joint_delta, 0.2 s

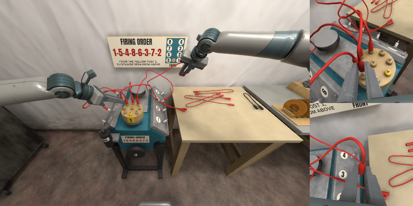R joints 115 38 -106 96 82 -60 77, 773 -175 283, 59 16 -79, -14 -95 -29, 14. L joints 107 64 -107 129 74 -40 29, 598 192 203, 52 -52 -67, -71 -70 0, 14. Torso joints 658. Base. Head 0 40. Camera 140 1 573, 76 0 -65, 0 -100 0

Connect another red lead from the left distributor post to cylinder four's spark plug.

R500500500500499500501486 L483498496501477507506486 B500500500 E500500
